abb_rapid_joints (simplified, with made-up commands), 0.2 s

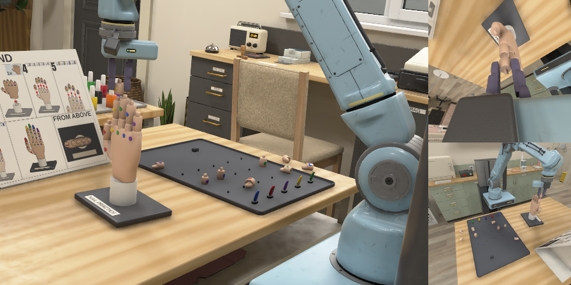R joints -12 30 5 81 -26 81 29, 592 148 252, 1 0 -100, -56 -83 -1, 18. Torso joints 502. Base. Camera -269 901 466, 60 -75 -27, -76 -64 10
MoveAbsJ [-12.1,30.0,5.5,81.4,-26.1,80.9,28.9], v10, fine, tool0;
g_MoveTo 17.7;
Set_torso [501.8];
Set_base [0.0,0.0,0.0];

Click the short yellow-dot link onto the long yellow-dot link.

MoveAbsJ [-12.2,30.1,5.4,81.6,-26.1,80.5,29.2], v20, fine, tool0;
g_MoveTo 0.0;
Set_base [0.0,-0.1,0.0];
